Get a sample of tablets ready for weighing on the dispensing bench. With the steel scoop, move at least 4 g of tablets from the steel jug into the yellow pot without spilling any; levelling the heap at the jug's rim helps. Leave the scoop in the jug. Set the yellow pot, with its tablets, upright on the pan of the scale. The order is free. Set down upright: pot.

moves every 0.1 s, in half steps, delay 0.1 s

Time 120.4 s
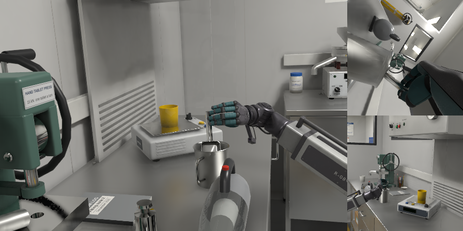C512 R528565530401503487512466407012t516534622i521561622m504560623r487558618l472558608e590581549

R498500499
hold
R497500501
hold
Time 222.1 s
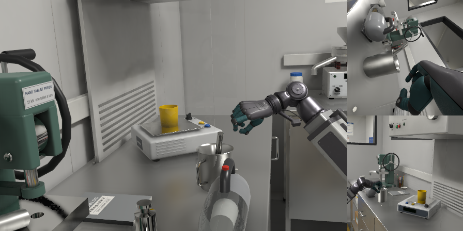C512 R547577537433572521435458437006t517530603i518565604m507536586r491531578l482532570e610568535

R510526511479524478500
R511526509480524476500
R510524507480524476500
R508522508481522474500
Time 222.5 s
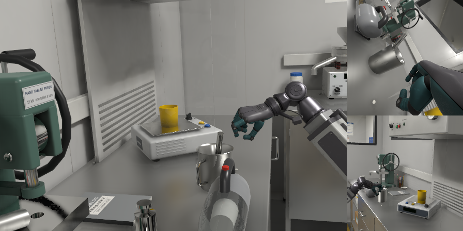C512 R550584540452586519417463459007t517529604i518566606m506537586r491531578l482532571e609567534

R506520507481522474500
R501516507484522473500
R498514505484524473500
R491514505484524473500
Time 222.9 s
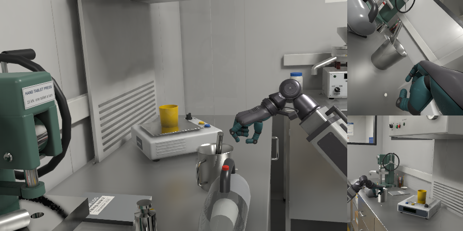C512 R552588542472595512406475478007t517529604i518566606m506537586r491531578l482532571e606565534

R485516504484522473500
R477522503486522472500
R473530501486522472500
R478544499491514481500
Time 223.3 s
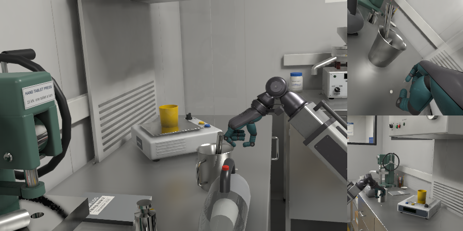C512 R549593543493600504400493496007t517529604i518566606m506537586r491531578l482532571e597561534

R487556499495508491500
R494552499
R496536498
R498518499
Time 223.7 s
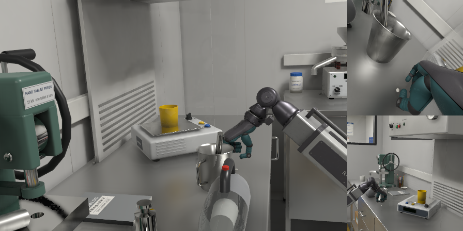C512 R547603543500600500400500502007t517529604i518566606m506537586r491531578l482532571e591568535

hold
hold
hold
hold
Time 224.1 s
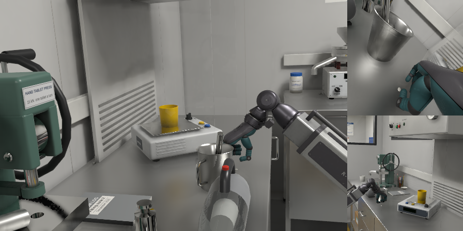C512 R547604543500600500400500502007t517529604i518566606m506537586r491531578l482532571e591570534

hold
hold
hold
hold
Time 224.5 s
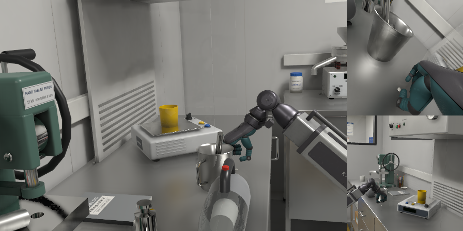C512 R547604543500600500400500502007t517529604i518566606m506537586r491531578l482532571e591570534

hold
hold
hold
R498518499
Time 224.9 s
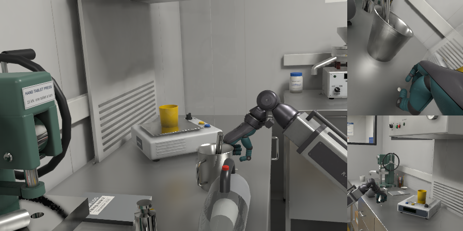C512 R547604543500600500400500502007t517529604i518566606m506537586r491531578l482532571e591570534

R499534502
R499532502
R497522501
hold
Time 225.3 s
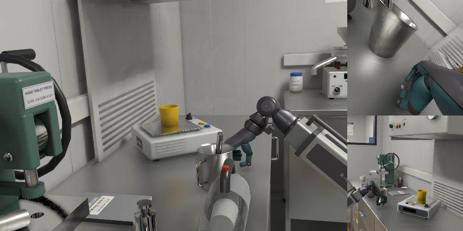C512 R547609543500600500400500502007t517529604i518566606m506537586r491531578l482532571e592574535

hold
hold
hold
hold
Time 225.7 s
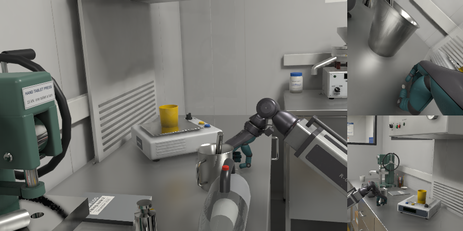C512 R547611543500600500400500502007t517529604i518566606m506537586r491531578l482532571e592575535

hold
hold
hold
hold
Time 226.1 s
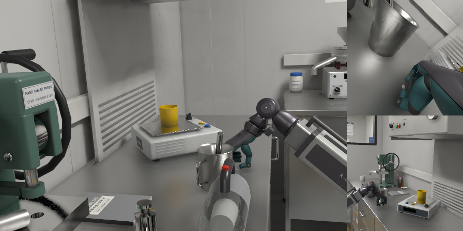C512 R547611543500600500400500502007t517529604i518566606m506537586r491531578l482532571e592575535

hold
R501506498
R501512498t500502500i500498499
Rt500505500i501495499
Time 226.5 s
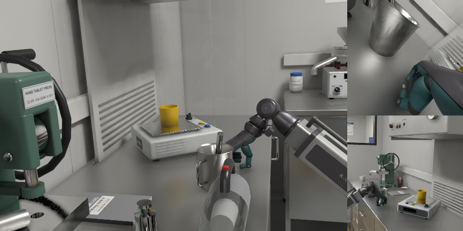C512 R547612543500600500400500502007t517529604i518566606m506537586r491531578l482532571e592576535

R498504499
Ri500496500
Ri500496500
Rt500501500i500496500
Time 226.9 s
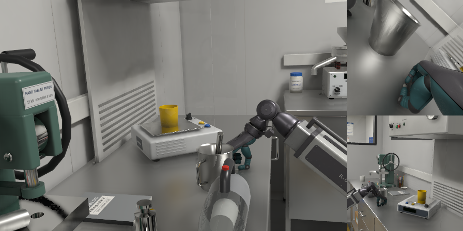C512 R547612543500600500400500502000t517534604i518561604m506537586r491531578l482532571e592577534

Rt500502500i500496499
Rt500503500i500496499
Rt501504500i501496499
Ri501496499
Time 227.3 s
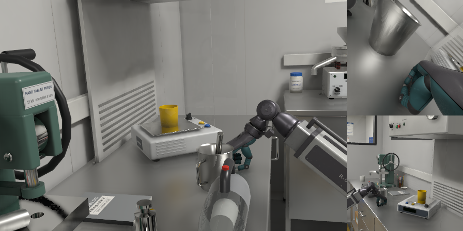C512 R547612543500600500400500502000t517537604i519556603m506536586r491531578l482532571e592577534

Rt500504500i500496499
Ri501496499
Rt500504500i501495499
Ri501495498
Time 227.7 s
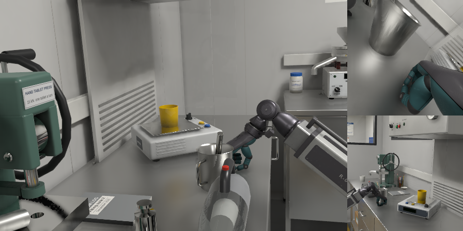C512 R547612543500600500400500502000t517539604i520554603m506536586r491531578l482532571e592577534

Rt500501498i500497497r500500499
Rt501504497i501497497m500498496r500499496l501499497
Rl502499496
Ri500497498m500498496r500499496
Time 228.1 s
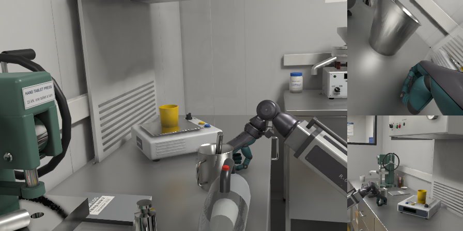C512 R547612543500600500400500502000t517540604i521550601m506535584r491531577l482532569e592577534

Rm501498496r500499496l502499496
Rm501499496r500499496l501499496
Rm500499496r500499496l501499496
Rt500502499i500499500m500499496r500499496l501500497
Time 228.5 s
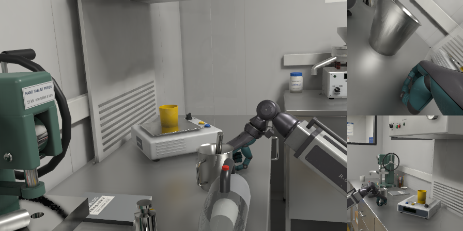C512 R547612543500600500400500502000t517541604i520551601m507533579r492530572l483530563e592577534

Ri500501500m500500497r500499496l500501499
Rm500500499r500500497l500501501
Rt501502499m500500501r500501499
hold
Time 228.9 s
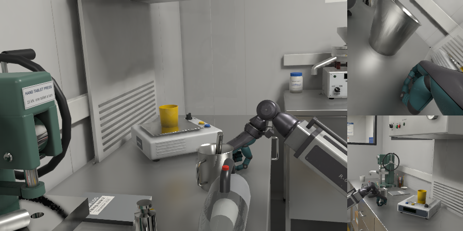C512 R547612543500600500400500502000t517540604i520552602m507533576r492529569l483531561e592577534

Rl500500502
Rm500501501
hold
hold
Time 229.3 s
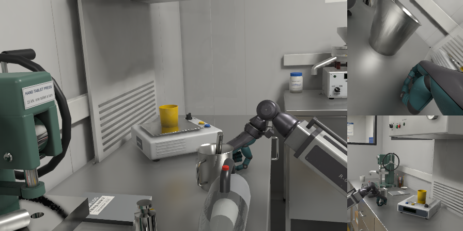C512 R547612543500600500400500502000t517541604i520552602m507533578r492530570l482531563e592577534

Ri500499499
hold
hold
Ri500498500
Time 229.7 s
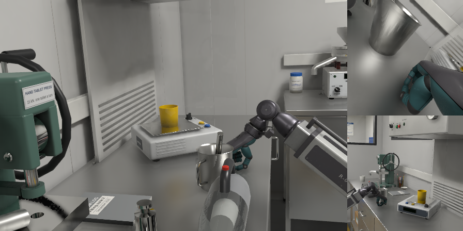C512 R547612543500600500400500502000t517541604i520552601m507534578r492530570l482531563e592577534

hold
R498496499i500499500r499500500l501500501
R498490499t500497501i499505501m500501503r500500503l501501502
R498488499t499493500i498512503m500501506r500501503l500501506
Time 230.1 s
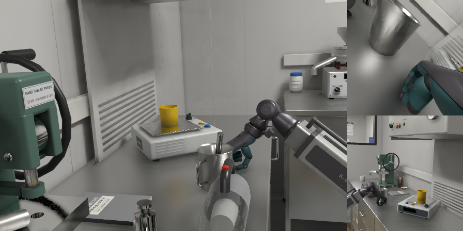C512 R547612543500600500400500502000t517540604i520552602m507534578r492530570l482531563e592577534

Rt500491500i498514503m499501506r500501503l500501506
R497498501t500491501m499501505r499501503l500501506
R493500512t501494501r499501503l500501502
R490500517t501497500m500501502l500501502
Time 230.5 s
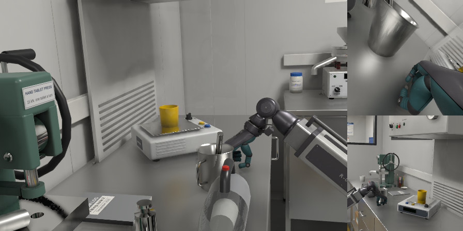C512 R547611544500600500400500502005t517530604i518566605m506535585r491531576l482532569e591575535

R493500512t500499499r500500502
hold
hold
hold
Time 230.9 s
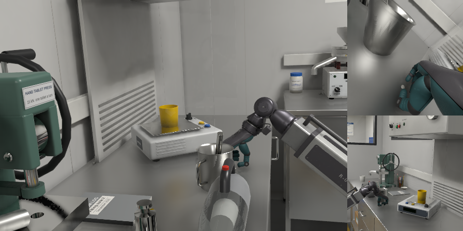C512 R546611546500600500400500502008t517529604i518567605m506536587r491532578l481532570e590575537

hold
hold
hold
hold
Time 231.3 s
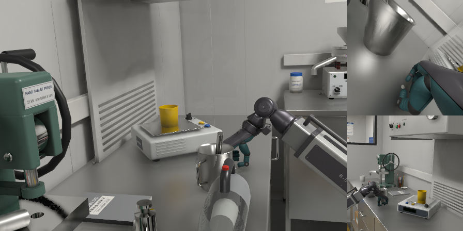C512 R546611546500600500400500502008t517529604i518567605m506536587r491532579l481532570e590575537

hold
hold
hold
hold
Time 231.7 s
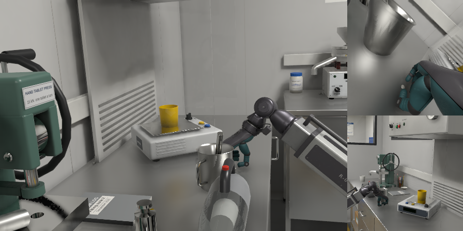C512 R546611546500600500400500502008t517529604i518567605m506536587r491532579l481532570e590575537

R500506500
R500512500
R499514497
R499510497
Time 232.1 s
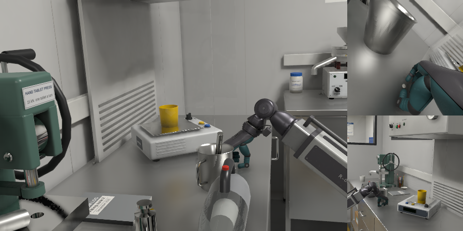C512 R546612546500600500400500502008t517529604i518567605m506536587r491532579l481532570e590576537

R498508499
hold
Rt501502500i500500501r500500499l501500500
Rt500504499i500498500m500499496r500499496l501499497
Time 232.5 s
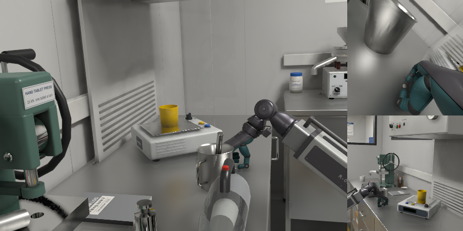C512 R546612546499600500400499502007t517529603i518566603m506536587r491532579l481532570e591577537

Rm500498496l502499496
Rt500503499i500497500m500498496r500499496
Rm500498496r500499496l502500496
Rt500500501i500500501m500498496r500499496l501499496
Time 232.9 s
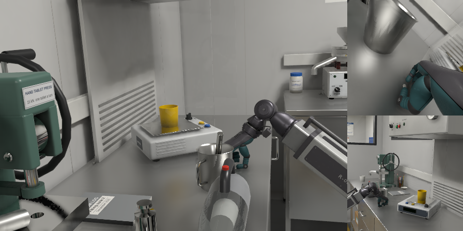C512 R546613546499600500400499502002t517532602i518564603m506534583r491531575l483531567e590577537

Rt500498501m500499496r500499496l501500497
Rt500500501i500501502m500500498r500500497l500501500
Rm500501501r500500499l500501502
Rt500499501m500501503r500500501l500500503
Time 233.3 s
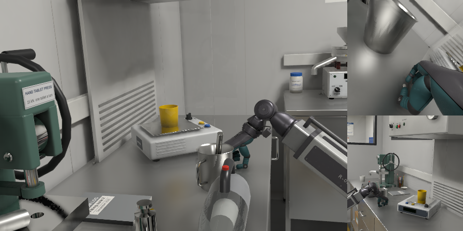C512 R546613546499600500400499502000t518533603i519563603m506533578r492530571l483531563e590577537

Rt500499501m500501503r500500502l500500504
Rt500496501i499502502m500501503
Rm500501503r500501502l500501503
Rl500501503
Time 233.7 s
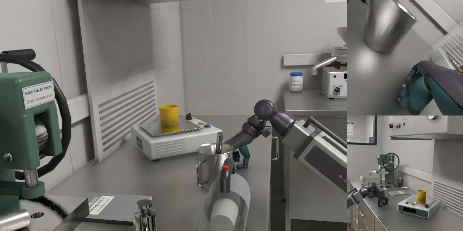C512 R546613546499600500400499502001t518533603i519563603m507534581r492530574l482531566e590577537

Rm500501502
hold
hold
Rm500501501r500500501
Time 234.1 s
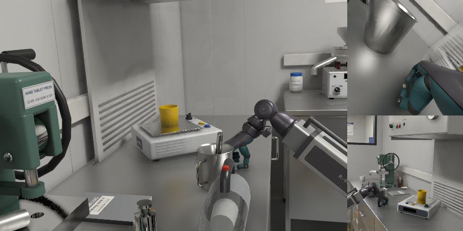C512 R546613546499600500400499502004t517531603i518563603m507535584r492531576l482532568e590577537

Ri499503502l500500502
hold
Rt500500501i500501502
Rt500504500i500498501m500500499r500500498l501500499
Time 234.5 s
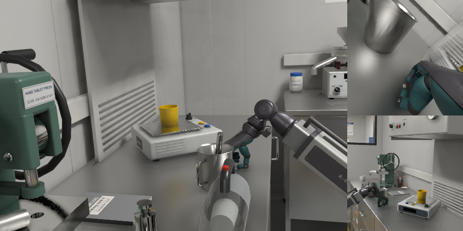C512 R546613546499600500400499502004t517531603i518563603m507536585r492531577l482532569e590577537

Rt500505499i500497500m500498496r500499496l501500497
Rt500505499m500498496r500499496l502499496
Rm500498496r500499496l501499496
Rt500502500i500499501m500499496r500499496l501500496
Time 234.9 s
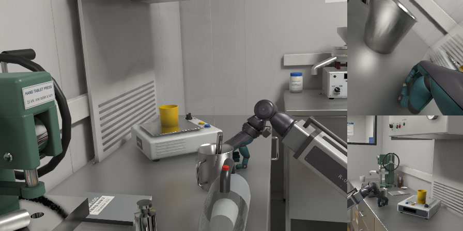C512 R546613546499600500400499502000t517536602i519561602m507534581r492530574l483531566e590577537

Rt500502500i500499501m500499496r500499496l501500497
Rt500502500i500498501m500499496r500499496l501500497
Rt500502500m500499496r500499496l501500497
Rt500502499i500498500m500500496r500499496
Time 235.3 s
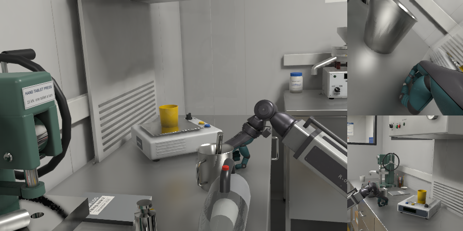C512 R546613546499600500400499502000t517538602i519558602m507533576r492529570l483531561e590577537

Rt500503500i500498500r500500497
Rr500500497
Ri500498500
Rt501503499
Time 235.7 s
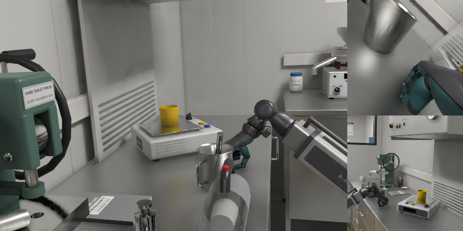C512 R546613546500600500400500502000t517540602i519557602m507533573r492529567l483531559e590577537

Ri500498500r499501498
hold
Rt500502500i500499500
Ri500499500
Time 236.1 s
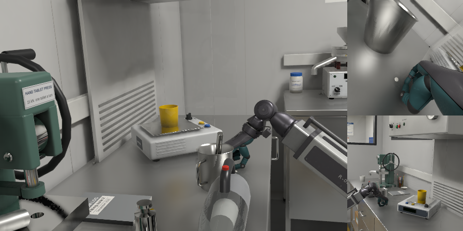C512 R546613546500600500400500502000t518542602i520555602m507533573r492529566l483531559e590577537

Rr500500498
hold
Ri500498500
hold
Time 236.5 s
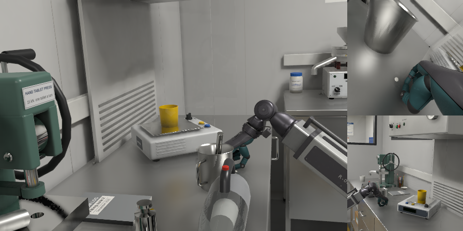C512 R546613546500600500400500502000t518543602i520555602m507533573r492529566l483531559e590577537

hold
Rt500502500
hold
hold
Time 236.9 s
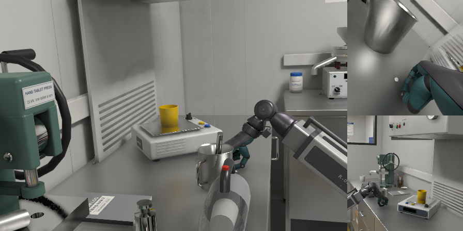C512 R546613546500600500400500502000t518543602i520555602m507533573r492529566l483531559e590577537

hold
hold
hold
hold
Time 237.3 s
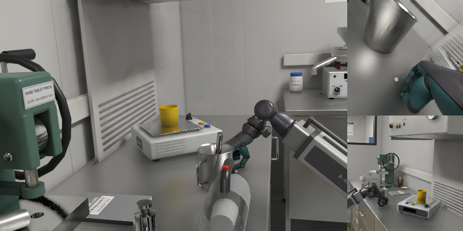C512 R546613546500600500400500502000t518543602i520555602m507533573r492529566l483531559e590577537

hold
hold
hold
hold
